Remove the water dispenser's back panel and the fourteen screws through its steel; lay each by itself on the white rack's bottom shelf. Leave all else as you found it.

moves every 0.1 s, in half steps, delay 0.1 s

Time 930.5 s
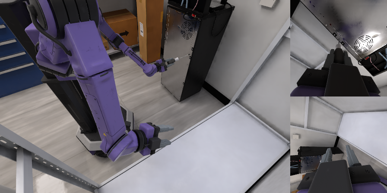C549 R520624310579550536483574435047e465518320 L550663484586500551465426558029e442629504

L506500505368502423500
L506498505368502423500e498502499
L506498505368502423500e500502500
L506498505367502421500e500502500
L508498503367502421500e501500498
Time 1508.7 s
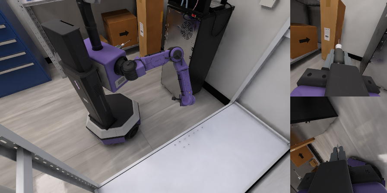C549 R568736439494580560505560420007e542621442 L429687586560500580580505440029e324644541

R485560353467492494500
R481558351467494494500
R481556351467494494500
R480554350467494494500
R481552351469492495500
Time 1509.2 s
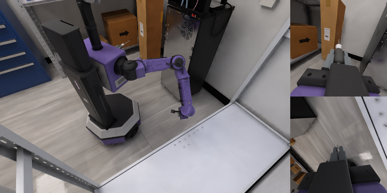C549 R565747413495590543511544411007e545631435 L429687586560500580580505440029e324644541

R480552350469492495500
R481552351469492495500
R481554351467492494500e498558442
R483552350467492494500
R483552350467492494500
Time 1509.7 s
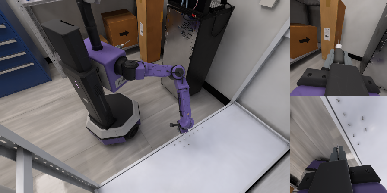C549 R561759380496598521518522404007e545644425 L429687586560500580580505440029e324644541

R482556354467494494500
R483572372472494495500
R488590397476496495500
R492596435
R497590466492498497500
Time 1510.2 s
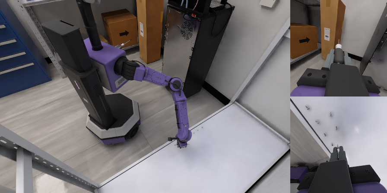C549 R558773355499600503523503403007e542658412 L429687586560500580580505440029e324644541

R498576489
R498560499
R499538502
R499520502
hold
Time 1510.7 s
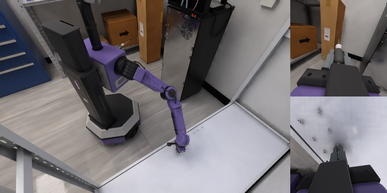C549 R558786352500600500524500403007e534671406 L429687586560500580580505440029e324644541

hold
hold
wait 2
R500500500500500500516
hold
hold
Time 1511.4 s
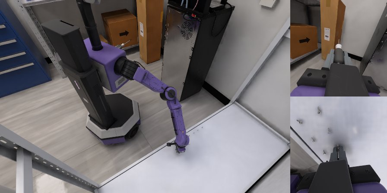C549 R558786352500600501524501403021e533672406 L429687586560500580580505440029e324644541

hold
R502474501
R502432504
R503400527504502501500e560400536
R504396562515504503500
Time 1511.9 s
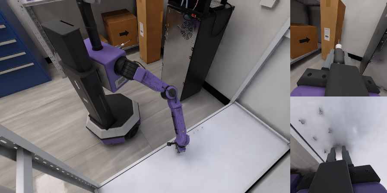C549 R558783352500600500524500403023e535669407 L429687586560500580580505440029e324644541

R505410600524506505500
R508430626530508507500
R512442641531508508500
R514448648533508506500
R515450651534508507500
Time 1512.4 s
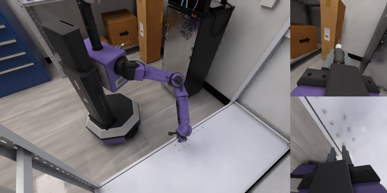C549 R560766370498599514520514403023e544650417 L429687586560500580580505440029e324644541

R515450651534508507500e508440547
R515450651534508507500
R516450652535508506500
R516448652535508506500
R515448651535508506500
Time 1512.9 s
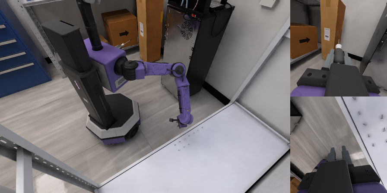C549 R562756399496593536513536408023e546639428 L429687586560500580580505440029e324644541

R513446653534508507500
R512444651536508509500
R510442650536508509500e494450523
R508440646535508506500e493454520
R506438645535508506500e490450520
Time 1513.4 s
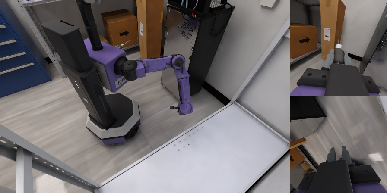C549 R565746429494582556506557418023e545629436 L429687586560500580580505440029e324644541

R505434644535508506500e489456522
R502430644535508506500e489456519
R499428642535508506500
R496426640534508507500
R493422636534508507500
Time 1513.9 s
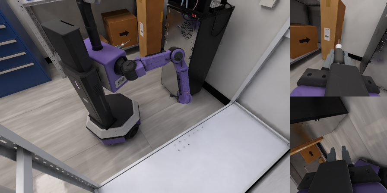C549 R565733458495567574499574433023e542619440 L429687586560500580580505440029e324644541

R490420633534508507500
R489416632535508506500
R485414630535508506500
R484412629535508506500
R480410626535508506500
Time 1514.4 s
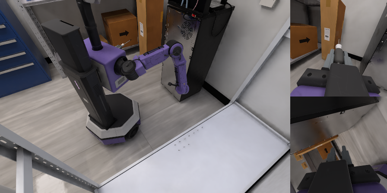C549 R563717485497548588492588452023e539611444 L429687586560500580580505440029e324644541

R477408624534508507500
R475406620533508506500
R474402619533508506500
R471400615534510505500e484470506
R470398614534508505500
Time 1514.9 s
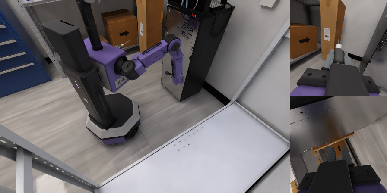C549 R559699509501526596486596474023e535604447 L429687586560500580580505440029e324644541

R467398611534508505500
R465398610533508506500
R463396609533508506500
R465396608533508506500
R464394605533508506500
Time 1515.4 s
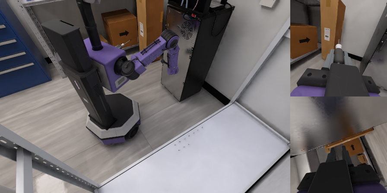C549 R552679532506504600481598497023e532599449 L429687586560500580580505440029e324644541

R464394605533508506500
R464394605533508506500
R464396605533508506500
R464396605533508506500
R465398603533508506500
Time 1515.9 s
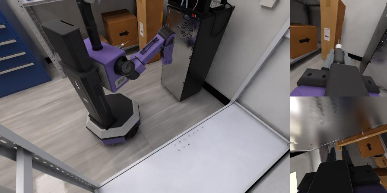C549 R545658553512483598478595520023e527597455 L429687586560500580580505440029e324644541

R465404596531508505500
R471416585526508504500
R477436562520506502500
R486462537
R494482515506502502500
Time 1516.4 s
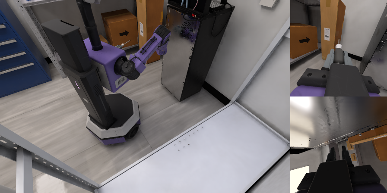C549 R539640572517464592476589539023e522599463 L429687586560500580580505440029e324644541

hold
hold
hold
R507490527
R513480551
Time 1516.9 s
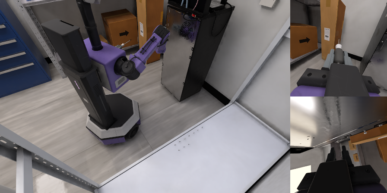C549 R538638574518462591476588542023e521600464 L429687586560500580580505440029e324644541

R513476561
R511480553
R508484537
R505490524
hold
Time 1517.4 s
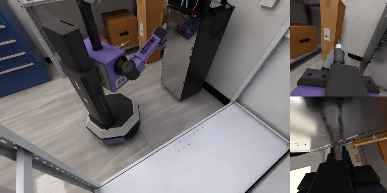C549 R540634584518462591476588542023e519603468 L429687586560500580580505440029e324644541

hold
hold
hold
R500500500500500500477
hold
hold
